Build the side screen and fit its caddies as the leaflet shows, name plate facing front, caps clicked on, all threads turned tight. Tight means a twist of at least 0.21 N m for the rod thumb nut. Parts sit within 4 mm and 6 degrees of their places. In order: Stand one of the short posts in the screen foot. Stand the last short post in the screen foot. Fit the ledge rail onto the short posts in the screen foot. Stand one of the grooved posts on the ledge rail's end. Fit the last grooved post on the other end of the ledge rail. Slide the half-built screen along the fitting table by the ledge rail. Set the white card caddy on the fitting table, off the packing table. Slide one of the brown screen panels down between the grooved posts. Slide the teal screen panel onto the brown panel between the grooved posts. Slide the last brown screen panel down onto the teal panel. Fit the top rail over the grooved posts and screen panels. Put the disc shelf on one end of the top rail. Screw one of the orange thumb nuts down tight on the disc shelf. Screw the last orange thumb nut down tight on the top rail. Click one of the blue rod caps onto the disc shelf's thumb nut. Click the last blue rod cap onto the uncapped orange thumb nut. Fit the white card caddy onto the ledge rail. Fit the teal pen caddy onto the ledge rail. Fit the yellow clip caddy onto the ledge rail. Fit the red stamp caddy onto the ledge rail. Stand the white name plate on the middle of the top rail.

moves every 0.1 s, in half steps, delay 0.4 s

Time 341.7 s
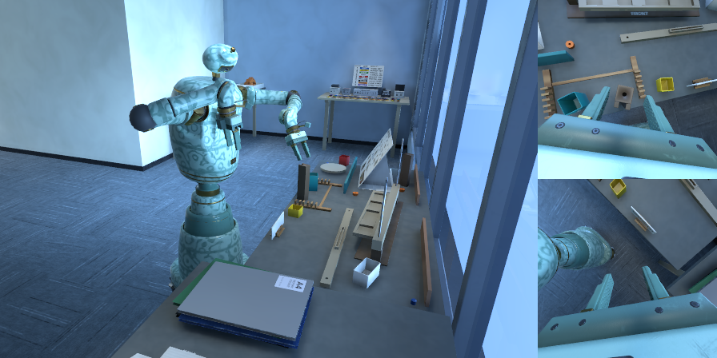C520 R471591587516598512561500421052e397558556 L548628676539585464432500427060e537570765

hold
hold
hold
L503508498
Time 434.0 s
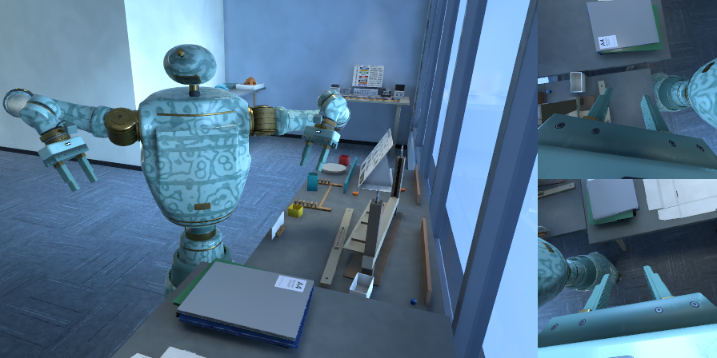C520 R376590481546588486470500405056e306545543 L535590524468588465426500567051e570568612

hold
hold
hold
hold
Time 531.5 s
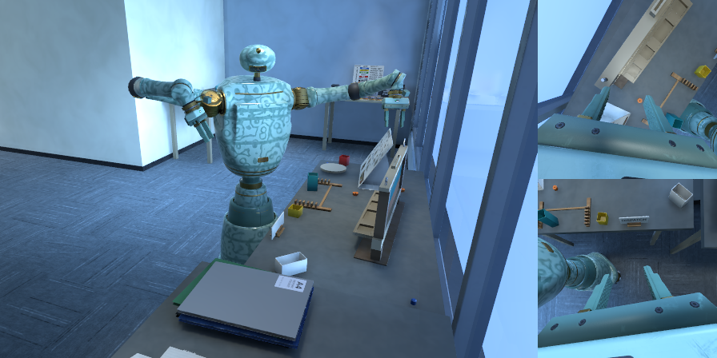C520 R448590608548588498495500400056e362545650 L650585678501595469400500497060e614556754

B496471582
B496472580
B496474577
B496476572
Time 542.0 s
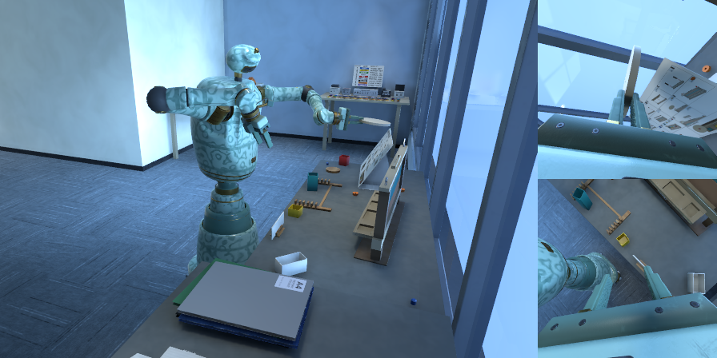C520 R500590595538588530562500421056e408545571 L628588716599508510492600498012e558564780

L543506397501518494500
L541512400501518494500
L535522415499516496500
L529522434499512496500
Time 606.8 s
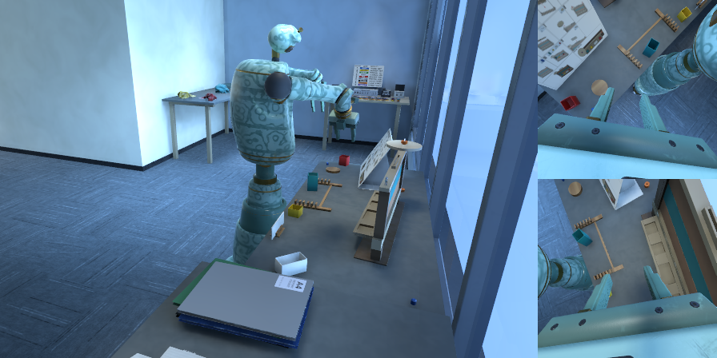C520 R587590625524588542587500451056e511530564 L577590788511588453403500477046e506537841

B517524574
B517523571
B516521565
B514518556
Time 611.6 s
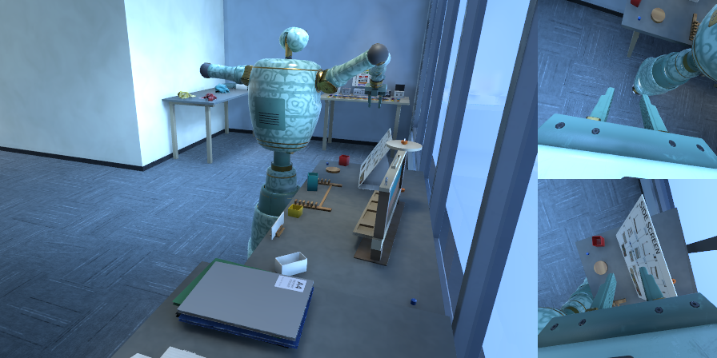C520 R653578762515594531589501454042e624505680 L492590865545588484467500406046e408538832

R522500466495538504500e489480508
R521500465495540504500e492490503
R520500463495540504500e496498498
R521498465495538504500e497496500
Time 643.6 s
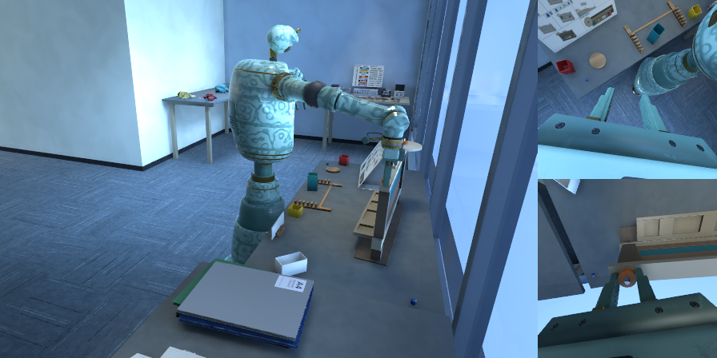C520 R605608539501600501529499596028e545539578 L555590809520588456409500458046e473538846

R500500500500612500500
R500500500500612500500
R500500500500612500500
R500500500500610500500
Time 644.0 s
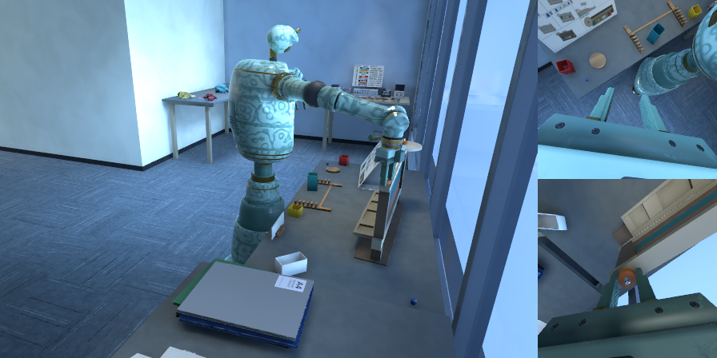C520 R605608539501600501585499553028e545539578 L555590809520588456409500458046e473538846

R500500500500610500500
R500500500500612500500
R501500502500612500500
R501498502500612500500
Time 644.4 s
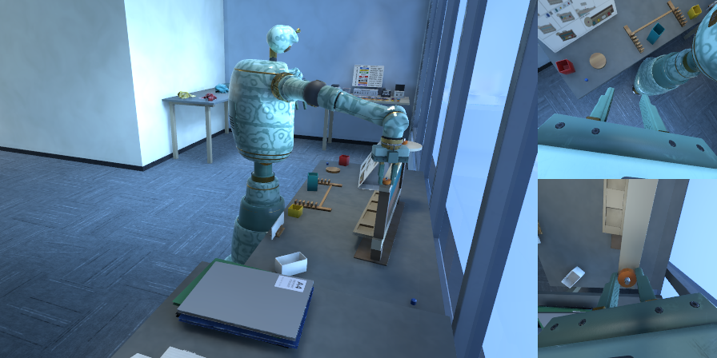C520 R605608539501600501597499474028e545538578 L555590809520588456409500458046e473538846

R500498500502612499500
R500498500502610499500
R502498499500610500500
R502498499500612500500
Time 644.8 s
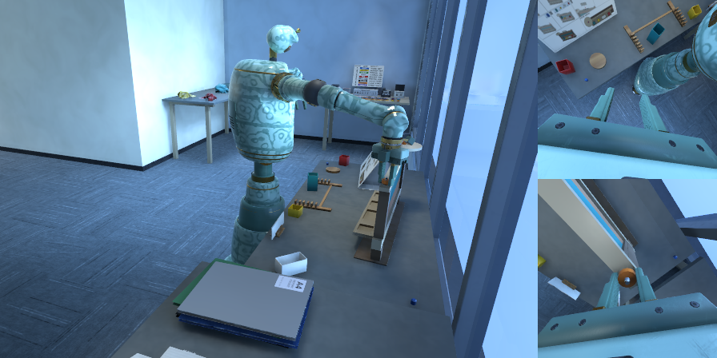C520 R604608539501600500556499417028e545538578 L555590809520588456409500458046e473538846

R502498499502612499500
R502498499502612499500
R502498499502612499500
R502498499502612499500
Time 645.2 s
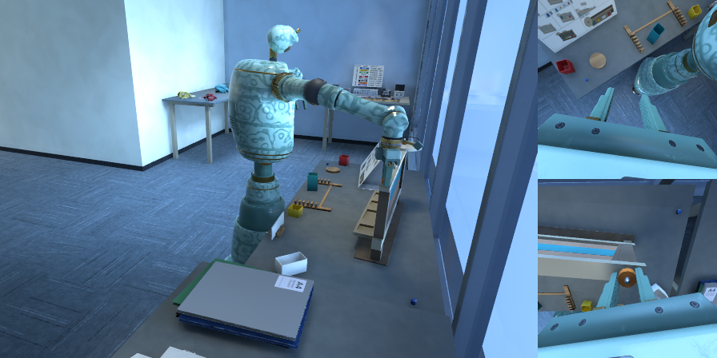C520 R604608539501600500468501405028e546537578 L555590809520588456409500458046e473538846

R502498499500612500500
R502498499500612500500
R502498499500610500500
R500498497500610500500
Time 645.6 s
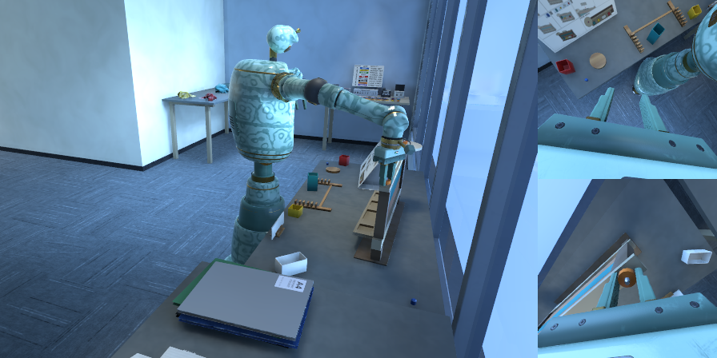C520 R605608539501600501409501459028e546537579 L555590809520588456409500458046e473538846

R500498497499612498500e499500498
R499498498500612500500
R499498498500612500500
R499498498500604500500
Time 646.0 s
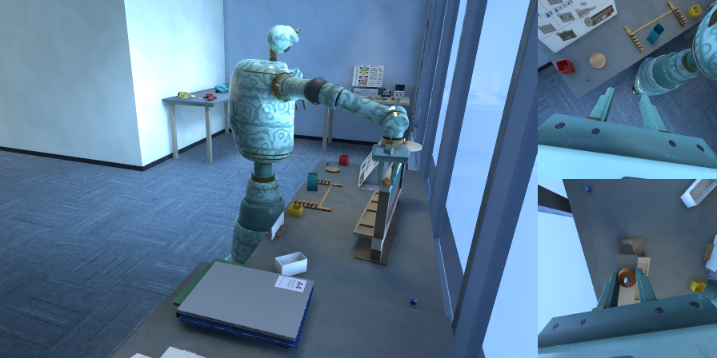C520 R605608539501600501404500528028e546536579 L555590809520588456409500458046e473538846

R499498498500566500500
R499498498500526500500
hold
hold
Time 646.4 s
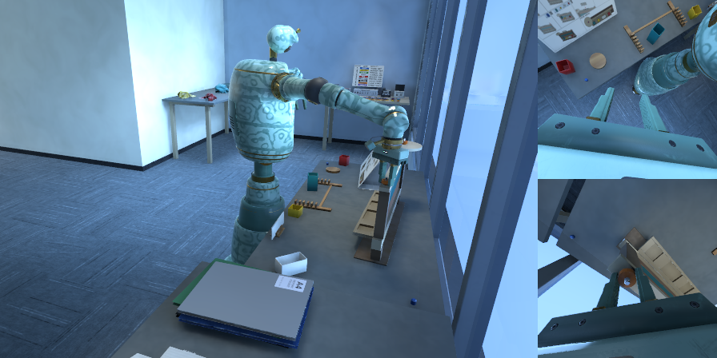C520 R605608539501600501462499593028e546536579 L555590809520588456409500458046e473538846

R499498498500498500510
hold
hold
hold
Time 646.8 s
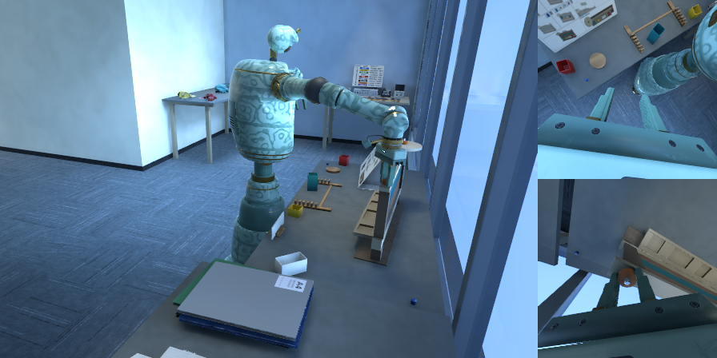C520 R605608539501600501474499596028e546536579 L555590809520588456409500458046e473538846

R501500502500492500500
R501500502500454500500
R500500500500414500500
R498498501499392498500
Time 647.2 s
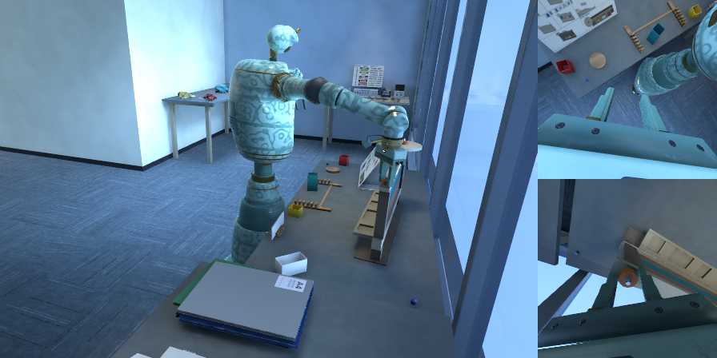C520 R605608539501600501473499596038e546536579 L555590809520588456409500458046e473538846

R498500501499388498500
R500498500500388500500
R499500498500388500500
R500500500500388500500
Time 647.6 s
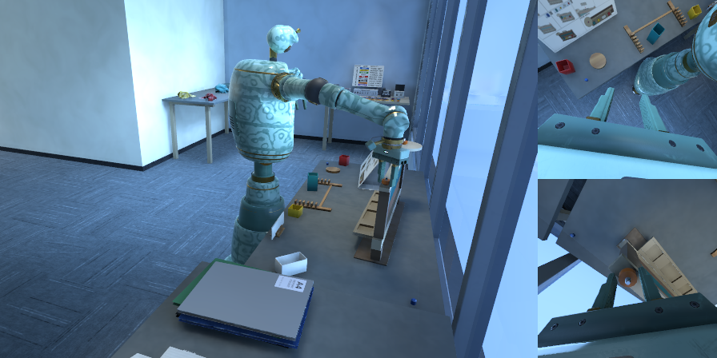C520 R605608539501600501428500570038e546536579 L555590809520588456409500458046e473538846

R498500501500388500500
R498500501500388500500
R500498500500388500500
R500498500500388500500
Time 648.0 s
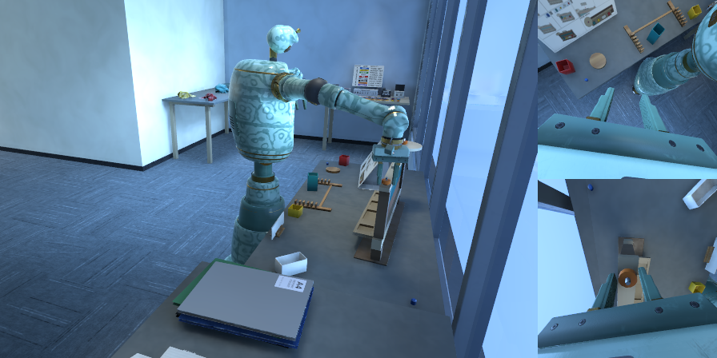C520 R605608539502600501400502495038e546537579 L555590809520588456409500458046e473538846

R499500498498388501500
R499500498499388498500
R500500500500388500500
R500498500500388500500
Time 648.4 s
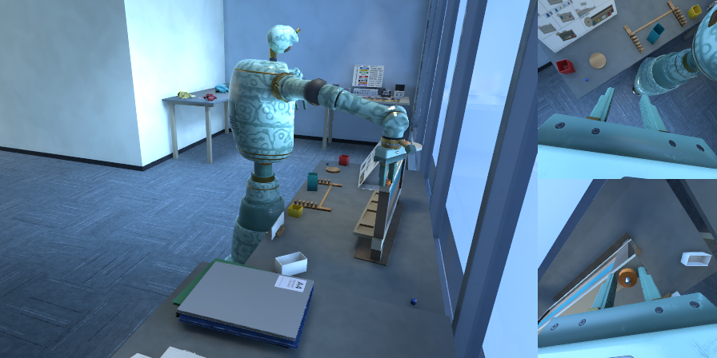C520 R605608539501600501436502423038e546537579 L555590809520588456409500458046e473538846

R500498500500388500500
R498498501500388500500
R498500501500388500500
R500500500499388498500
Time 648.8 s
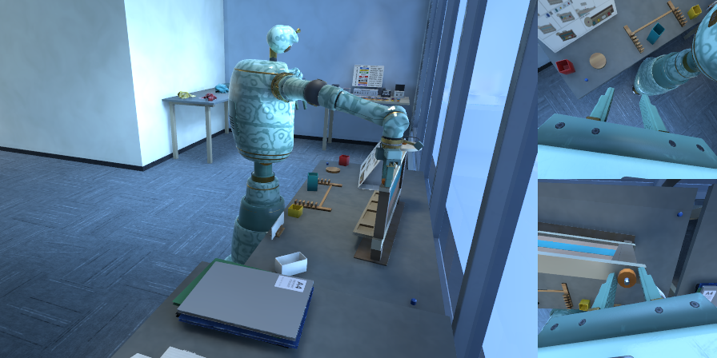C520 R605608539501600501503501400038e546538578 L555590809520588456409500458046e473538846

R500500500499388498500
R499498498500388500500
R499498498500388500500
R500500500500388500500
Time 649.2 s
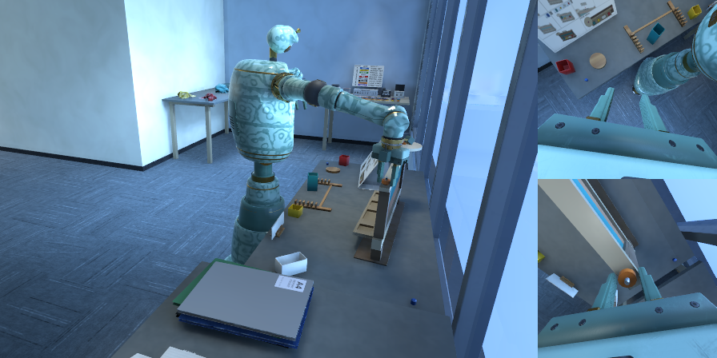C520 R605608539501600501575500434038e546538578 L555590809520588456409500458046e473538846

R500500500499388498500
R500500500499388498500
R500498500500388500500
R498498501500388500500
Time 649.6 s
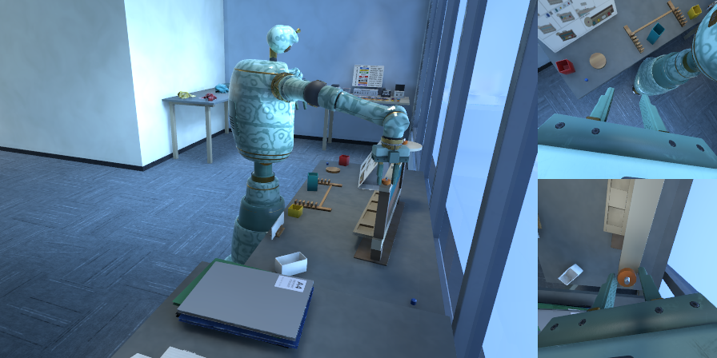C520 R605608539501600501598499520038e546539578 L555590809520588456409500458046e473538846

R500500500500396500500
R500500500500434500500
hold
R500500500500496500500
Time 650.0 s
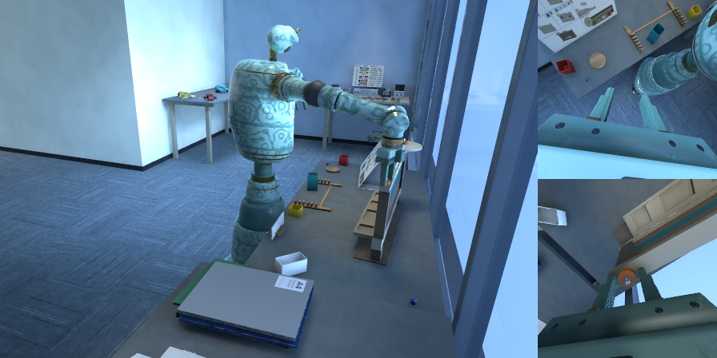C520 R605608539501600501552499586038e545539578 L555590809520588456409500458046e473538846

hold
R500500500500500500462
hold
hold
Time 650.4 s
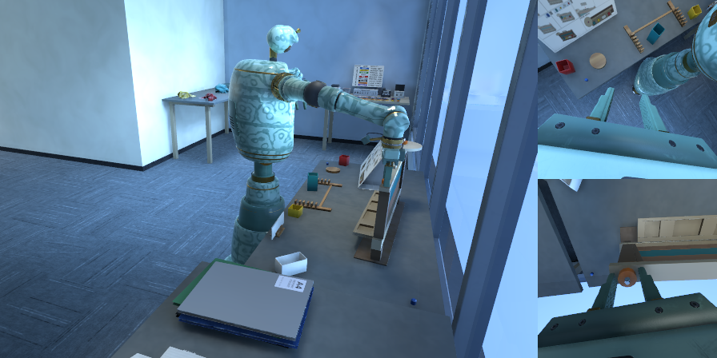C520 R605608539501600501525499597038e545539578 L555590809520588456409500458046e473538846

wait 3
R500500500500546500500
R500500500500592500500
R498500501500612500500
R498500501500612500500
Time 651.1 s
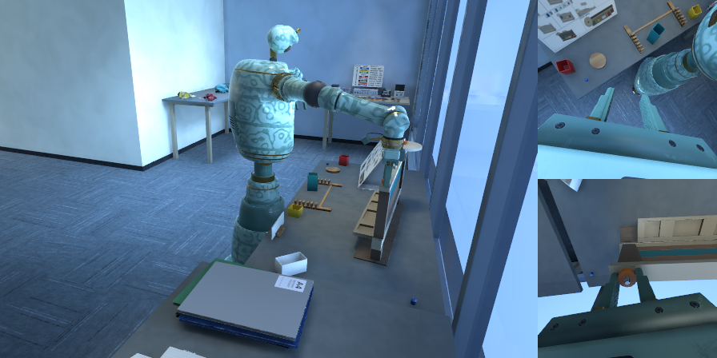C520 R605608539501600501525499597028e546539578 L555590809520588456409500458046e473538846

R498500501500612500500
R498500501500614500500
R500500500500614500500
R501500502500612500500
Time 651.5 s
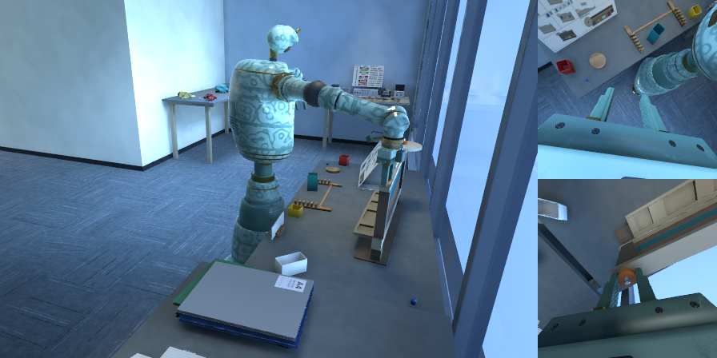C520 R605608539501600501570499571028e545539578 L555590809520588456409500458046e473538846

R501500502500612500500
R501500502500614500500
R501500502500614500500e496506498
R501500502500612500500
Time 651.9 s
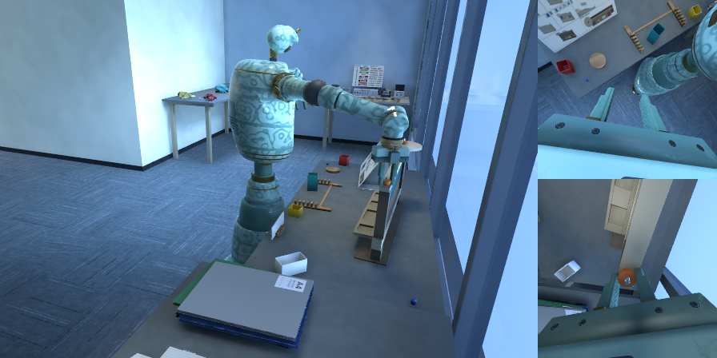C520 R605608539501600501600499496028e545538578 L555590809520588456409500458046e473538846

R501500502500612500500
R503500500500614500500
R503500500502614499500
R503500500502614499500
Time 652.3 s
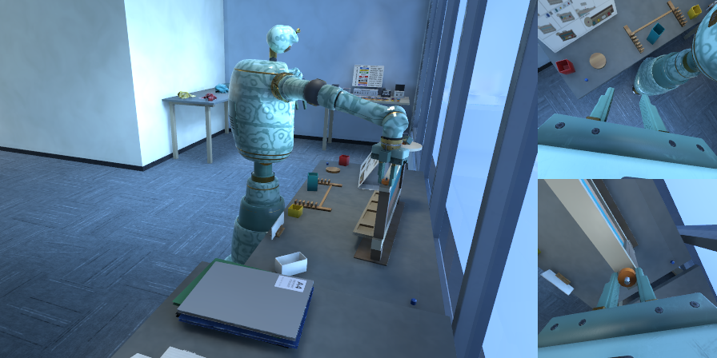C520 R604608539501600500565499424028e545538578 L555590809520588456409500458046e473538846

R502500499502612499500
R502500499502612499500
R502500499502614499500
R502500499502614499500
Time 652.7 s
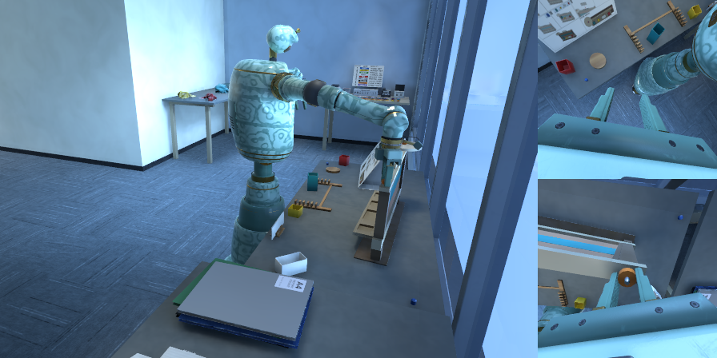C520 R604608539501600500477501403028e545538578 L555590809520588456409500458046e473538846

R502498499502614499500
R502498499500612500500
R502498499500612500500
R500498497500614500500
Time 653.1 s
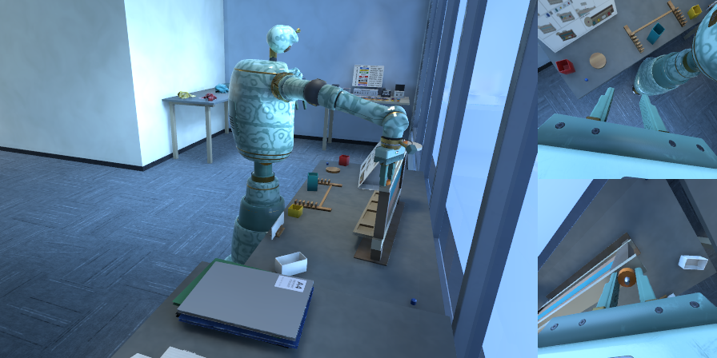C520 R604608539501600500419501442028e546537578 L555590809520588456409500458046e473538846

R500498497500614500500
R499498498500614500500
R499498498500614500500
R499498498500606500500
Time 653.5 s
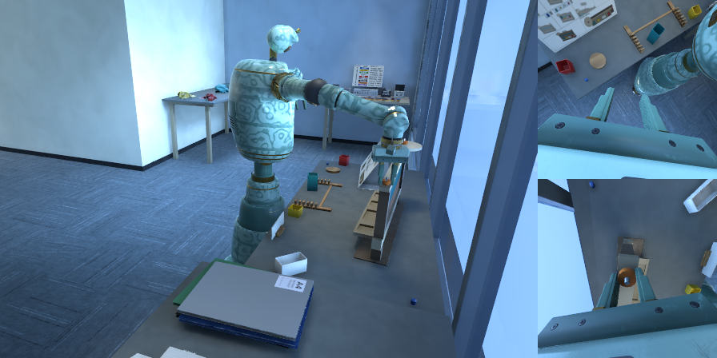C520 R605608539501600501402501520028e546537579 L555590809520588456409500458046e473538846

R499498498500566500500
R499498498500524500500
hold
hold
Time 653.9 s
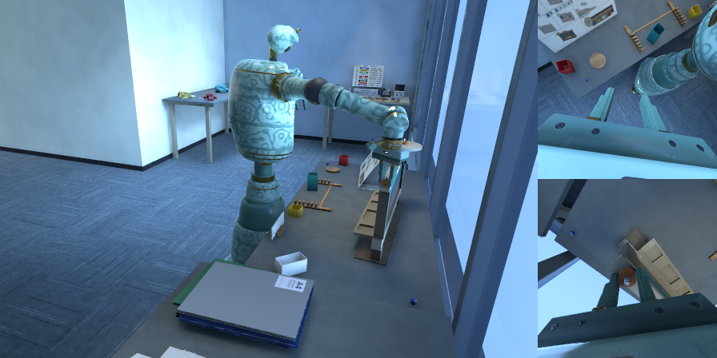C520 R605608539501600501449500586028e546536579 L555590809520588456409500458046e473538846

R499498498500500500510
hold
hold
hold
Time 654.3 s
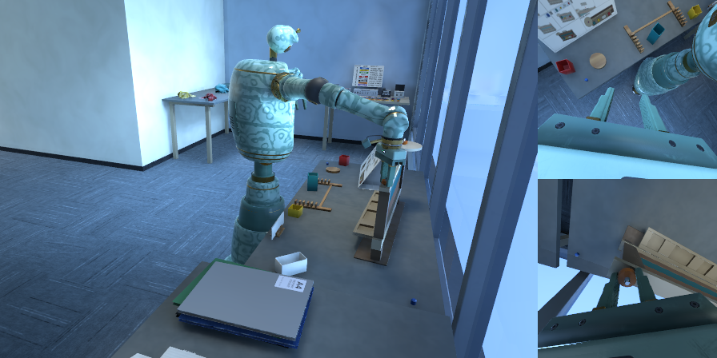C520 R605608539501600501477499597028e546536579 L555590809520588456409500458046e473538846

R500500503500492500500
R498500501500454500500
R500500500500414500500
R500500500500392500500
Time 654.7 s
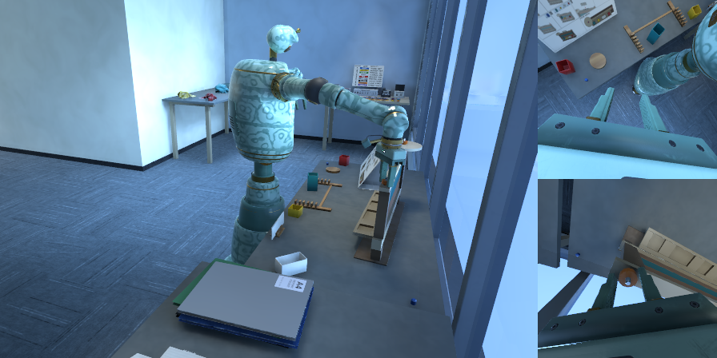C520 R605608539501600501477499597038e546536579 L555590809520588456409500458046e473538846

R500500500499388498500
R500498500499388498500
R500498500500388500500
R498500501500388500500
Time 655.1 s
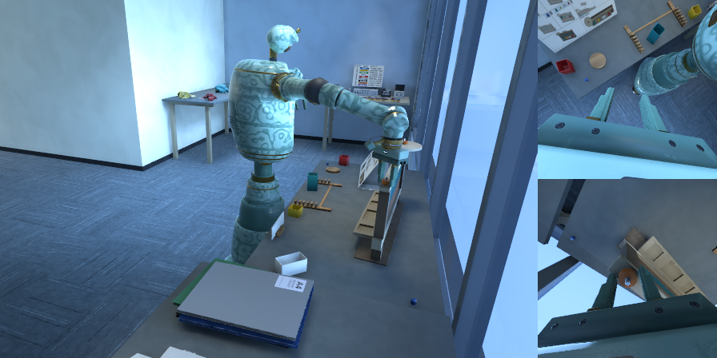C520 R605608539501600501431500573038e546537579 L555590809520588456409500458046e473538846

R500500500500388500500
R499498498500388500500
R500500500500388500500
R498500501498388501500
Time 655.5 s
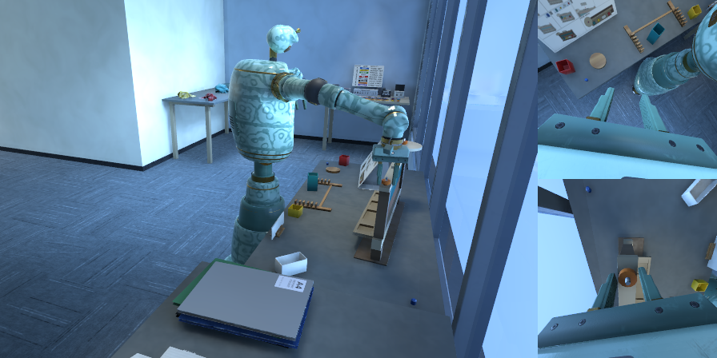C520 R605608539502600501400502499038e546537579 L555590809520588456409500458046e473538846

R498500501500388500500
R499498498500388500500
R500498500500388500500
R500500500500388500500
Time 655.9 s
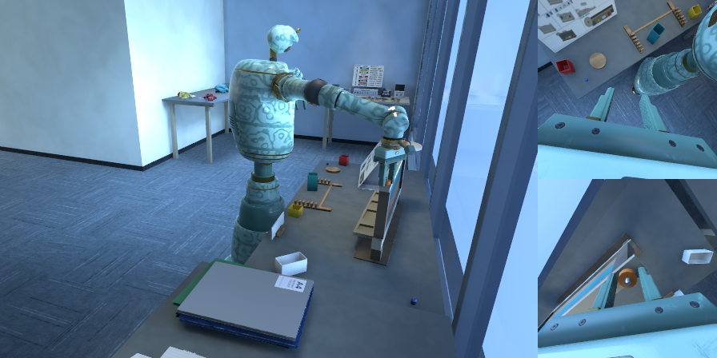C520 R605608539501600501433501426038e546538579 L555590809520588456409500458046e473538846

R500500500500388500500
R500500500499388498500
R498498501499388498500
R497498500500388500500
